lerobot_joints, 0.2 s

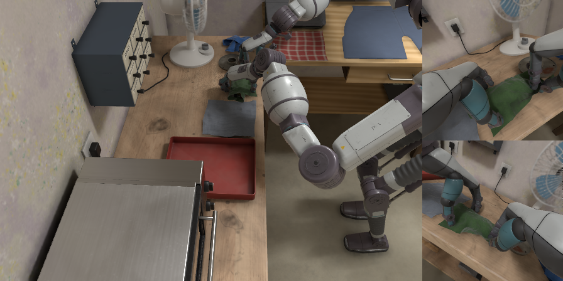R joints 63 71 -54 123 37 -45 57, 653 -267 850, 14 21 -97, 98 13 17, 0, tips 17 49 153, 26 62 154, 6 61 155. L joints 78 22 -68 108 26 -75 71, 690 -146 844, -1 -27 -96, -99 14 -3, 87, tips 21 -4 153, 30 -111 154, 6 -112 155. Torso joints 436. Base. Camera 677 1075 1855, 8 -67 -74, -100 -7 -4
{"right_j1.pos": 62.5, "right_j2.pos": 70.7, "right_j3.pos": -54.3, "right_j4.pos": 123.2, "right_j5.pos": 37.0, "right_j6.pos": -44.9, "right_j7.pos": 57.4, "right_grip.pos": 0, "right_thumb_x.pos": 17.4, "right_thumb_y.pos": 48.5, "right_thumb_z.pos": 153.3, "right_index_x.pos": 26.2, "right_index_y.pos": 61.5, "right_index_z.pos": 154.3, "right_middle_x.pos": 6.3, "right_middle_y.pos": 61.4, "right_middle_z.pos": 155.4, "left_j1.pos": 78.2, "left_j2.pos": 21.8, "left_j3.pos": -68.0, "left_j4.pos": 107.5, "left_j5.pos": 26.3, "left_j6.pos": -75.5, "left_j7.pos": 71.0, "left_grip.pos": 73, "left_thumb_x.pos": 20.8, "left_thumb_y.pos": -4.4, "left_thumb_z.pos": 152.9, "left_index_x.pos": 30.4, "left_index_y.pos": -111.4, "left_index_z.pos": 154.4, "left_middle_x.pos": 5.8, "left_middle_y.pos": -112.2, "left_middle_z.pos": 154.8, "t1.pos": 436.1, "forward.pos": 0.0, "left.pos": 0.0, "turn_left.pos": 0.0}

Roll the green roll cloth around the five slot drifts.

{"right_j1.pos": 61.7, "right_j2.pos": 70.6, "right_j3.pos": -54.1, "right_j4.pos": 123.5, "right_j5.pos": 36.2, "right_j6.pos": -44.1, "right_j7.pos": 58.5, "right_grip.pos": 0, "right_thumb_x.pos": 23.8, "right_thumb_y.pos": 73.8, "right_thumb_z.pos": 144.0, "right_index_x.pos": 28.3, "right_index_y.pos": 45.1, "right_index_z.pos": 147.6, "right_middle_x.pos": 6.9, "right_middle_y.pos": 52.6, "right_middle_z.pos": 150.6, "left_j1.pos": 78.1, "left_j2.pos": 22.2, "left_j3.pos": -67.8, "left_j4.pos": 107.8, "left_j5.pos": 26.7, "left_j6.pos": -75.5, "left_j7.pos": 70.9, "left_grip.pos": 72, "left_thumb_x.pos": 20.9, "left_thumb_y.pos": -4.5, "left_thumb_z.pos": 152.9, "left_index_x.pos": 30.3, "left_index_y.pos": -111.6, "left_index_z.pos": 154.4, "left_middle_x.pos": 5.0, "left_middle_y.pos": -110.9, "left_middle_z.pos": 154.8, "t1.pos": 436.1, "forward.pos": 0.1, "left.pos": 0.0, "turn_left.pos": 0.0}
